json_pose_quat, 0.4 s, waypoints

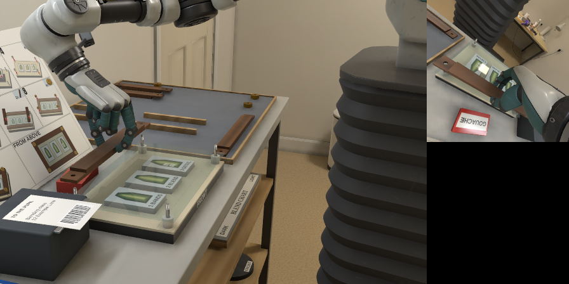R 312 -511 95, 0 0 -100, -17 98 0, 25, tips 15 27 124, 24 67 125, 6 67 125, -10 43 56, -22 42 51. Base. Camera 1027 41 434, -84 -41 -35, -44 90 3
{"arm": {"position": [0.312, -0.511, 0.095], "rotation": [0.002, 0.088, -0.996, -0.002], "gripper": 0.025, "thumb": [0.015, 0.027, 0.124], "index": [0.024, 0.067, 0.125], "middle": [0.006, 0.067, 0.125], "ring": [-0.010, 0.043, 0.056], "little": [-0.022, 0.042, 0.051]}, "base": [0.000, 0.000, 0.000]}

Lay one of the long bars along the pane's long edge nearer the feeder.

{"arm": {"position": [0.309, -0.510, 0.083], "rotation": [0.001, 0.092, -0.996, -0.001], "gripper": 0.010, "thumb": [0.016, 0.044, 0.120], "index": [0.023, 0.058, 0.123], "middle": [0.006, 0.060, 0.122]}}
